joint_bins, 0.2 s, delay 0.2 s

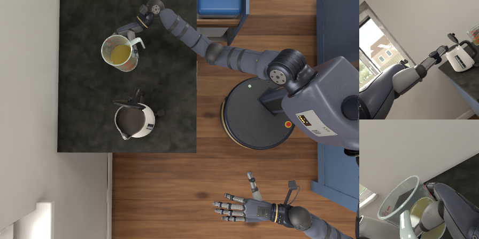R joints 18 42 69 70 66 -80 22, 437 -723 141, 80 54 -25, 55 -83 -5, 96, tips 10 -15 121, 22 107 121, 2 106 122, -16 102 120, -32 93 107. L joints 85 42 -74 120 51 -37 43, 523 -30 255, 37 -49 -79, -48 63 -62, 44, tips 114 -54 56, 21 -74 125, 5 -153 102, -18 -145 97, -39 -126 81. Torso joints 711. Camera 476 -344 1181, -1 -2 -100, -71 70 0

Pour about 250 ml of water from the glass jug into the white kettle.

119 113 132 164 128 114 154 244 128 128 128 128 128 128 128 128 128 128 128 128 128 128 128 128 128 128 128 128 128 128 122 128 128 128 128 128 128 128 128 128 128 128 128 128 128 128 128
